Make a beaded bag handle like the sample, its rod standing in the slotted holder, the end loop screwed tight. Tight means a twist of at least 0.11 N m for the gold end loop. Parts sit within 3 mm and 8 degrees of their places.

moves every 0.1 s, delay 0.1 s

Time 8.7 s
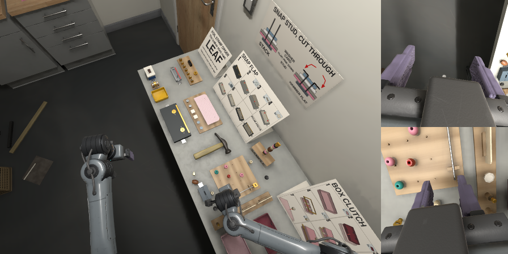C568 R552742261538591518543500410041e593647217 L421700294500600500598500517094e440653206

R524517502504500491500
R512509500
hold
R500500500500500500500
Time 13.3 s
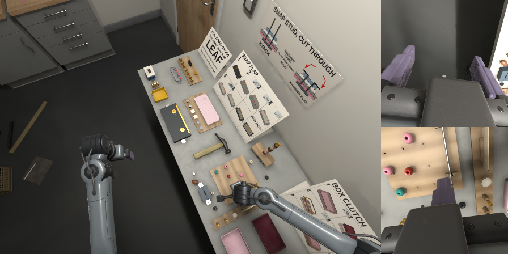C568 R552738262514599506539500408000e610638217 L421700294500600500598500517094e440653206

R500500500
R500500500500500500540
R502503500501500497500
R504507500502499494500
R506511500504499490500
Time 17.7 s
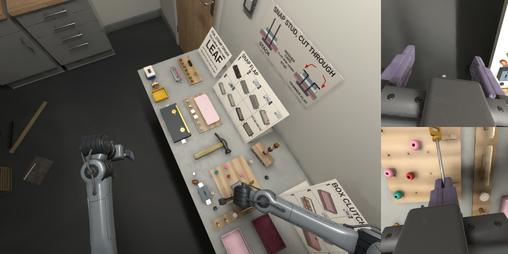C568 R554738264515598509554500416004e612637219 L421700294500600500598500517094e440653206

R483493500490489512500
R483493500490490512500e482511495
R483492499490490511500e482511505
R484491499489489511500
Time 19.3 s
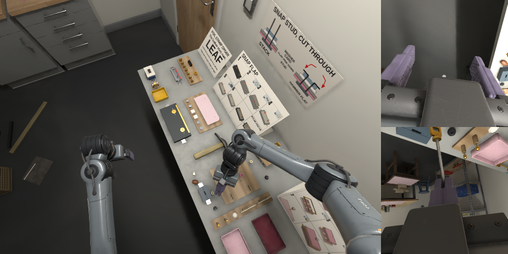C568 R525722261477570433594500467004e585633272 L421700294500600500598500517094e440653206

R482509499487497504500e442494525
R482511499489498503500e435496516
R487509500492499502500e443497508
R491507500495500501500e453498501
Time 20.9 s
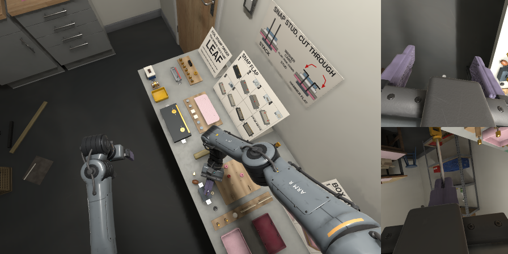C568 R514728260476552418596500472004e549631278 L421700294500600500598500517094e440653206

hold
hold
hold
hold
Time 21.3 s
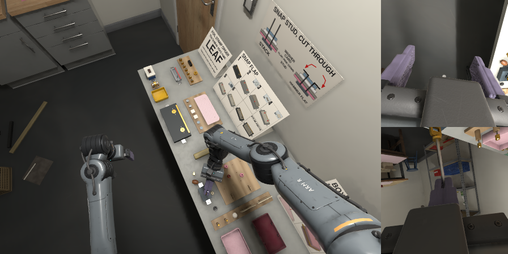C568 R514729261477554419596500472004e551631279 L421700294500600500598500517094e440653206

R501504498499500500500
R501507499
R498506500499500501500
R499505501
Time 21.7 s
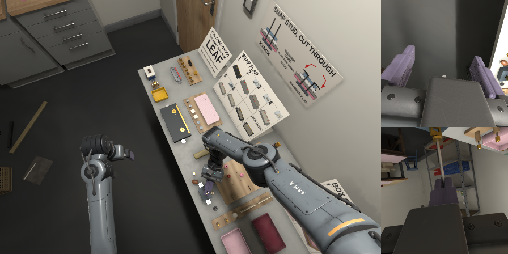C568 R514731260476553418596500472004e545631277 L421700294500600500598500517094e440653206

R500505501
R500505500
R500503500
hold
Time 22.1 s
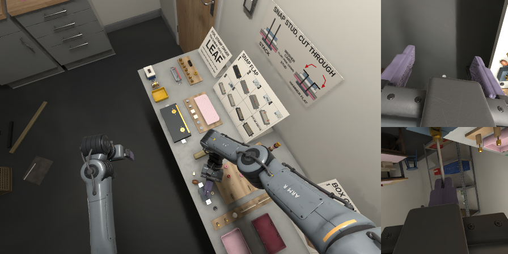C568 R514733260476553418596500472004e543631276 L421700294500600500598500517094e440653206

hold
R500503500
R500506500
R500507500
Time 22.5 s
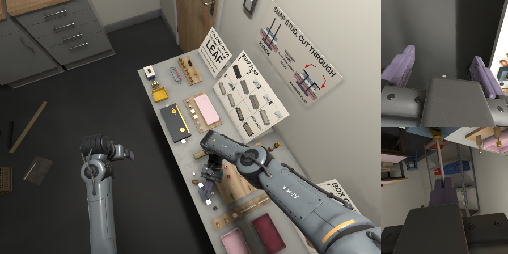C568 R514734260476553418596500472004e543632275 L421700294500600500598500517094e440653206

R500506500500500500536
hold
R500501500
hold
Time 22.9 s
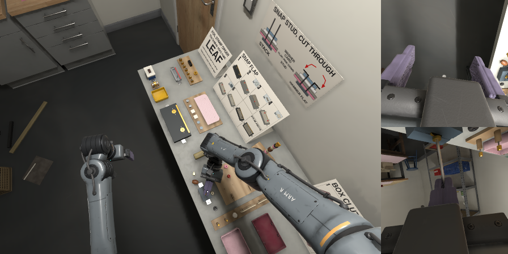C568 R514735260476553418596500472011e542632274 L421700294500600500598500517094e440653206

hold
hold
hold
hold
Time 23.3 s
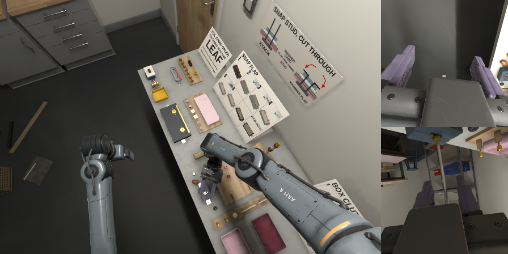C568 R514736260476553418596500472040e542632274 L421700294500600500598500517094e440653206

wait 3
Re506497506
Re511495509
R501500503502500499500
R502499506506500498500
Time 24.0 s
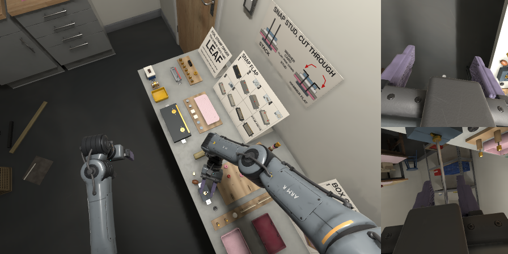C568 R514736261477554419596499472040e545631277 L421700294500600500598500517094e440653206

R504495510510500497500
R507491518514500496500
R511489524516499496500
R521489523515496496500
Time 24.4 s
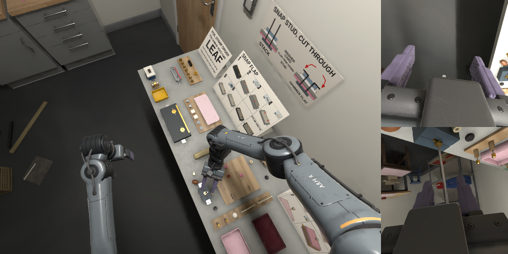C568 R517732268480570431596500472040e566627283 L421700294500600500598500517094e440653206

R533491517512493497500
R545496510507488499500
R552501505503484500500e517487506
R551505504502483500500e511489506
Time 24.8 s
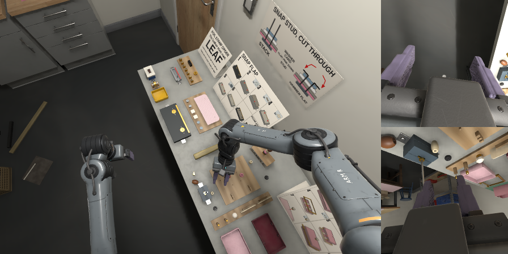C568 R539731274495579439600500493040e580620287 L421700294500600500598500517094e440653206

R551508504503482499500
R550509504503482500500
R549509504503482500500
R549508506503482500500
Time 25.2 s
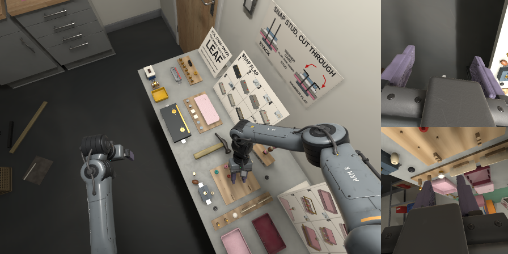C568 R561734276512582444598500521040e584618287 L421700294500600500598500517094e440653206

R549508506503482500500
R549508505503482501500e512493501
R548509505503482501500
R548509506503481501500
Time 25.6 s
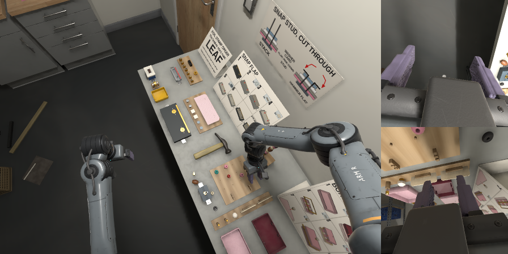C568 R583738278525584453588500547040e590615287 L421700294500600500598500517094e440653206

R547509506503482501500
R542509505503482502500e516500493
R534511504503482502500e515506489
R519515502503482502500e507510490
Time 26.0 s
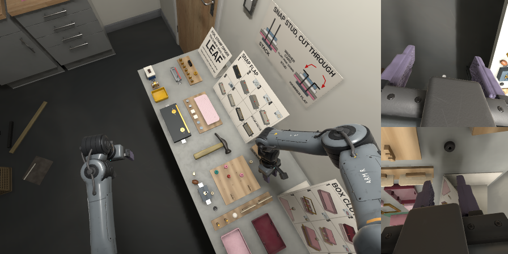C568 R600743280535587465571500570040e597615284 L421700294500600500598500517094e440653206

R508517500502483502500e501512491
R502514501502487501500e499509493
R502509501501491501500e499506496
hold
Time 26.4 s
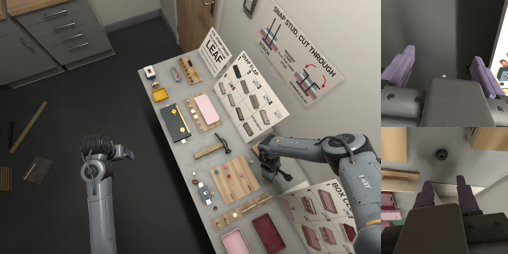C568 R602749281539588472558500582040e597619281 L421700294500600500598500517094e440653206

R500501500
hold
hold
R499513500
R499526501
